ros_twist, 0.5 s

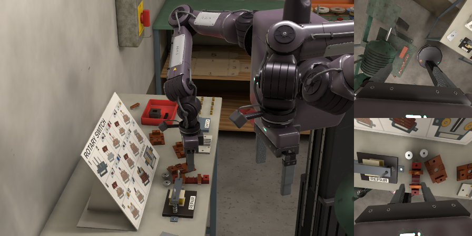R 276 -235 81, 0 1 -100, -19 -98 -1, 44. L 285 386 446, 0 0 -100, 0 -100 0, 110. Base. Camera 713 1215 1068, -23 -85 -47, -96 27 -2

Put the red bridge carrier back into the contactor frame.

right_twist: {linear: {x: -0.011, y: -0.015, z: -0.047}, angular: {x: 0.00, y: 0.00, z: -0.20}}
right_gripper: {position: 0.044}
left_twist: {linear: {x: 0.001, y: 0.001, z: -0.001}, angular: {x: 0.00, y: 0.00, z: 0.00}}
left_gripper: {position: 0.110}
cmd_vel: {linear: {x: 0.000, y: 0.000}, angular: {z: 0.000}}
